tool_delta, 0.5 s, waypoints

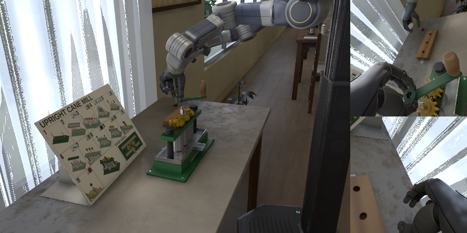R -35 490 1553, 0 100 0, -96 0 -29, 35, tips 15 22 124, 24 72 125, 6 72 126, -10 40 66, -22 39 60. L 1 380 1126, 10 99 4, 37 0 -93, 18, tips 15 -30 124, 25 -62 125, 6 -65 125, -10 -43 56, -22 -42 51. Base. Camera 622, -1 37 93, 100 3 0

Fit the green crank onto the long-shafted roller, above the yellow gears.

R501501500500500500499t500500501i501500500m500500500r500500500l500500500 L505513507502503499486t503469486i495518493m500516493r500500500l501501500 B500500500
